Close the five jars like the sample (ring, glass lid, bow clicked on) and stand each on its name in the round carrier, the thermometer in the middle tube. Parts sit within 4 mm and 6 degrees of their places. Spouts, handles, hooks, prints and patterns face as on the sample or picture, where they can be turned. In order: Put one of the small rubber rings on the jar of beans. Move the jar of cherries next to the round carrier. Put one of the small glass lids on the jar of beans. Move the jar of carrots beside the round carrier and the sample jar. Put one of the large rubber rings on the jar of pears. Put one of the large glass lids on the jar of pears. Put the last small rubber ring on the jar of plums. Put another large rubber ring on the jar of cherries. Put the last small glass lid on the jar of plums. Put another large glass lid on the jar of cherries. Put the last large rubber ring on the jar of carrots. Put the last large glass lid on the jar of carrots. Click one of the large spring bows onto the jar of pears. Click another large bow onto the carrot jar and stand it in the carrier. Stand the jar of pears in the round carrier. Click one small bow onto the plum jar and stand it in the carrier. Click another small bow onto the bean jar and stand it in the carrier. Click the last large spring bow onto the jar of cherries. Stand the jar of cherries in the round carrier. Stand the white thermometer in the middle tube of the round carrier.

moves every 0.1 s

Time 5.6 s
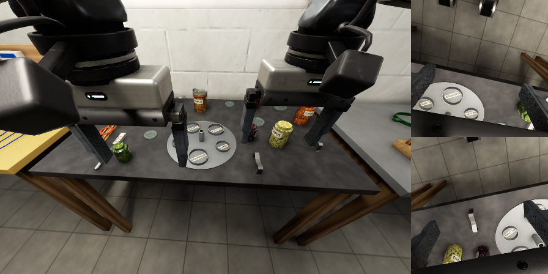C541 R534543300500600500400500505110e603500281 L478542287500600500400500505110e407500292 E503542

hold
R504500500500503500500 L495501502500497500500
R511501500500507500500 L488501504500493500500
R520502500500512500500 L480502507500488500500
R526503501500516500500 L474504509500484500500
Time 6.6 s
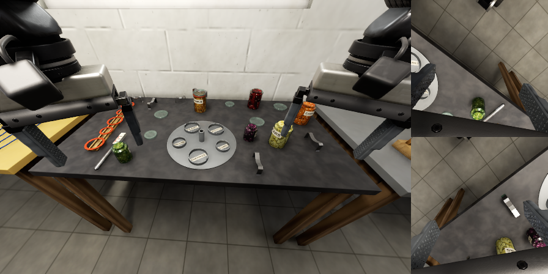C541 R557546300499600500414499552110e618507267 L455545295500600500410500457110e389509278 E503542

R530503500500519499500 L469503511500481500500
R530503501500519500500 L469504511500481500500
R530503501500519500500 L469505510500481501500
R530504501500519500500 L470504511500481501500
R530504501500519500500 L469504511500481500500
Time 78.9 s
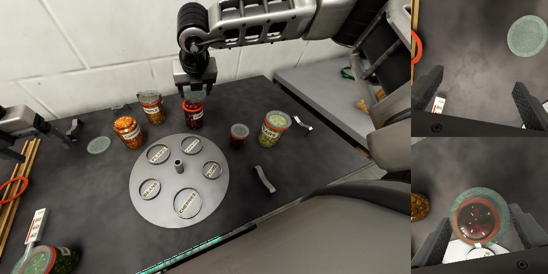C551 R492570353494591540599500515075e568511326 L393580301498600504590500544091e375524231 E480552

R490500491500499500500 L453517475498502499500
R497500497 L453517475498501499500
L453517476498501499500
L455516476498501500500
R500500500 L464513481499501500500
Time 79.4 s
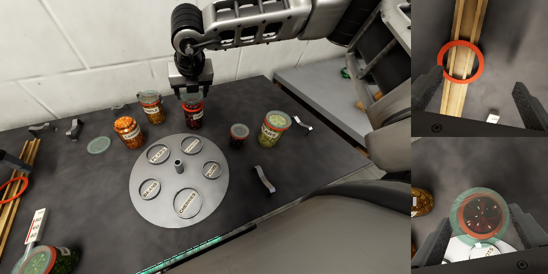C551 R490570352494591540599500516075e565511327 L369589287500600501591500542091e374527216 E480552

L474509486499501500500
L486504493
hold
hold
hold
hold
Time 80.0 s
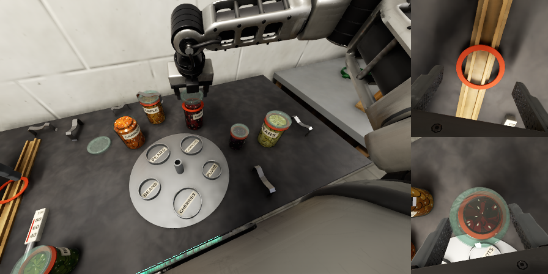C551 R490570352494591540599500516075e565511327 L364591285500600500591500541091e374528214 E480552

R500508500 L500512500e499499502
R501516500 L500523500e500501504
R501518500 L500525500
R500513500 L500521500500499500500
R500507500 L500513500
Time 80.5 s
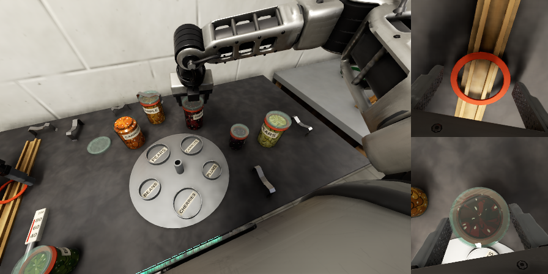C551 R490577352494591540599500516075e565514327 L364601285500600500591500542091e374529215 E480552

R500502500
hold
R500500500500500500513 L500499500500500500460
L500499500500500500460
L500500500500500500460
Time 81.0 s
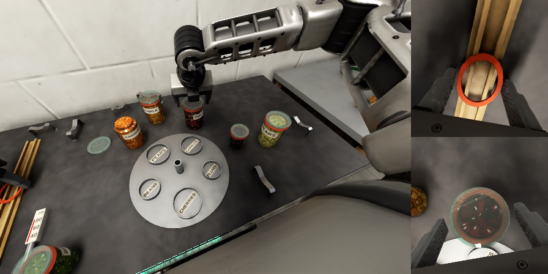C551 R490577352494591540599500516088e565515327 L364602285500600500591500542060e374530216 E480552

L500500500500500500472
hold
hold
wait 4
R505489500499502500500 L506489504
R513480499498505500500 L513479508
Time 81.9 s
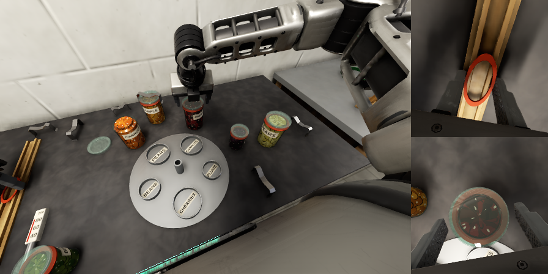C551 R491575352494592540599500515088e566514327 L364600285500600500591500542036e374529216 E480552

R529481498497510500500e522489493 L526474515500499500500
R544489498495514500508e532493490 L536476521500498500500
R551496498494516500500e537500488 L542478525500498500500
R552500497494517500500e538503486 L543480526500498500500
R552500497494518500500e539503483 L543482526
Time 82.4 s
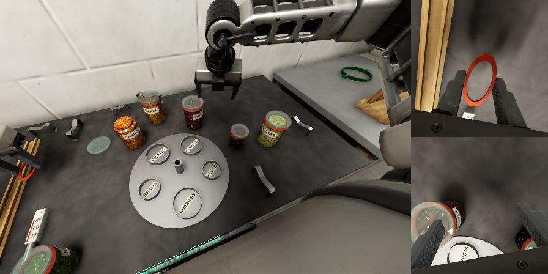C551 R513570351503595532599501489096e583512321 L383587296499600500589500545036e374527225 E480552

R552500497494518501500 L543481526500498499500
R551501496494517501500 L544482526e508490534
R551501497494517501500 L544481526500498500500
R551500497494518502500 L543482526500498500500
R551500497495518502500 L543483526500498500500
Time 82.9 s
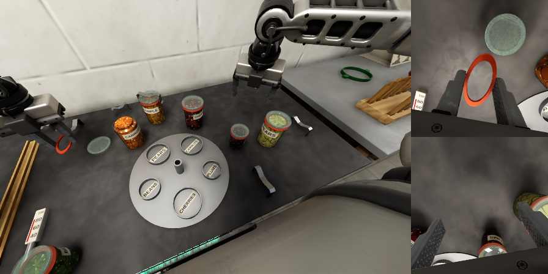C551 R541570349509598520590501457096e603516309 L407577311500600500588500548036e379522244 E480552

R550501497495517502500 L544485526500498500500
R550503497495517503500 L545488527500498500500
R550509497495517503500 L545494528500498500500
R549516497495517503500 L543498526501498500500
R546522497496516504500 L535500521
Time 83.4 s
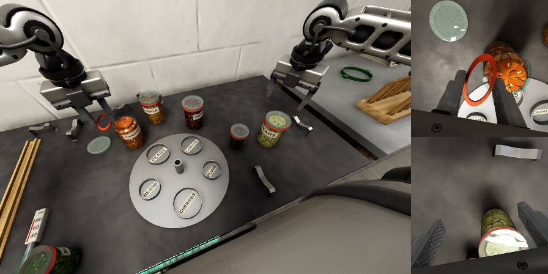C551 R569574347507599507572500431096e617524293 L431572325499600500586501551036e392519265 E480552

R544526497497515504500 L525501515500499499500
R543528498497515503500 L513501508500499499500
R541527498497515503500
R533521498498512503500
R524515499499508502500
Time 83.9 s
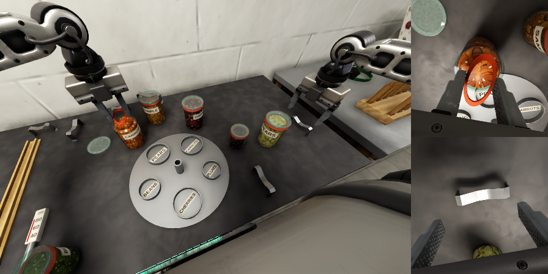C551 R591587346501600501551500414096e623528281 L438573329500600500585500552036e397520270 E480552

R512508500499504501500
hold
R500500500
hold
R500501500
R499507501 L500504501
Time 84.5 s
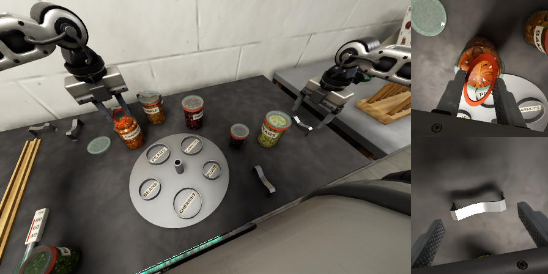C551 R594590346500600500548500412096e623529280 L438573329500600500585500552036e397520270 E480552

R499514501 L500509501
R499520501 L500511501
R499522501501500500500 L500509501
R500520500
R501515500 L500501500500500501540
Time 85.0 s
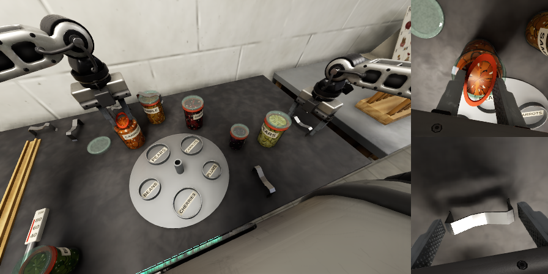C551 R593600346500600500548500412096e622529282 L437577330500600500585500552036e397522270 E480552

R500508500 L500500500500500501540
L500500500500500500540
R500500500 L500500500500500500513
hold
hold
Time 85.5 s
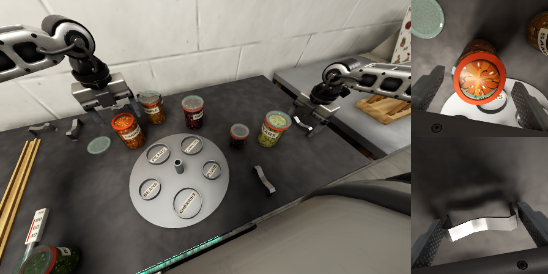C551 R594602346500600501548500412096e622529282 L437577330499600500585501552088e397522270 E480552

R500500500500500500460
R500500500500500500460
R500500500500500500460
R500500500500500500490
R500500500500500500490
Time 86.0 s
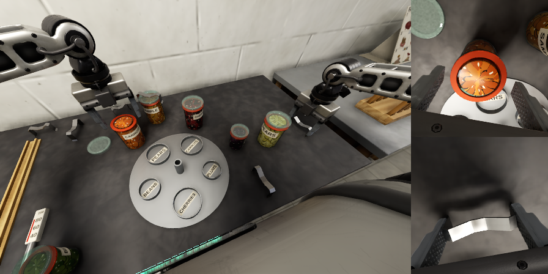C551 R594602346500600501548500412081e622529282 L438577330499600500585501552088e397522270 E480552

R500500500500500500490
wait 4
L500497500
L500494500e500494499
L500493500e500493499
L500494500
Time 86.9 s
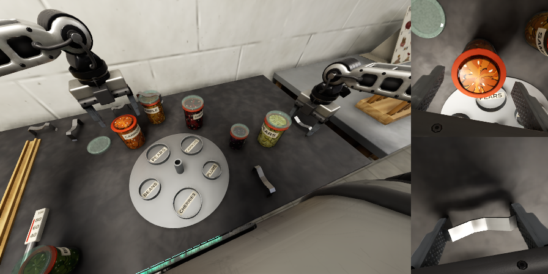C551 R594602346500600501548500412081e622529282 L437575330499600500585501552088e397520270 E480552

hold
hold
hold
L488497498500502500500
L474494496500504500500
